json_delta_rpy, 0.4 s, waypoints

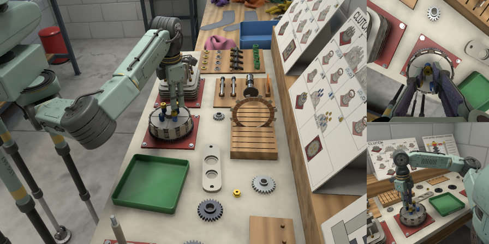R 620 121 118, 0 0 -100, 53 -85 0, 23. Base. Camera 832 -716 691, -18 77 -61, 98 16 -9

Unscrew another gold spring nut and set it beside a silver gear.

{"arm": {"position": {"x": 0.5, "y": -0.5, "z": -0.4}, "rotation": {"roll": -0.1, "pitch": -0.2, "yaw": -53.9}}, "base": {"forward": 0.0, "left": 0.1, "turn_left": 0.0}}
